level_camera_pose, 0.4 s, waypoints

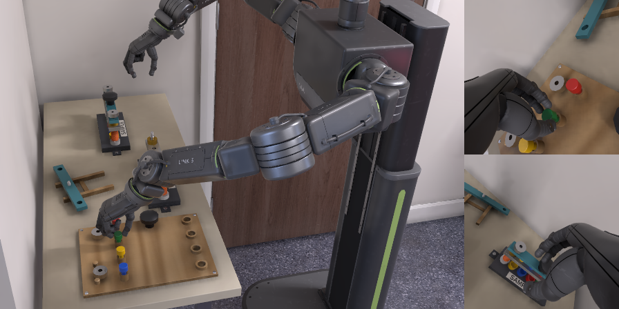R -218 642 1429, 0 100 0, -96 0 -27, 35, tips 13 16 105, 19 63 105, 5 63 105, -8 34 55, -18 33 50. L -215 813 959, 0 100 0, 100 0 2, 15, tips 12 -25 105, 20 -52 106, 5 -55 105, -8 -34 55, -18 -33 50. Base. Camera 856, 2 53 85, 100 -4 0
R446661607500600500404500473035t500500500i500500500m500500500r500500500l500500500 L446703490500600500600500502015t500500500i500500500m500500500r500500500l500500500 B500500500

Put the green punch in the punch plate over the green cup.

L446704490500600500600500502000t501492498i499507499m500504500l500500499
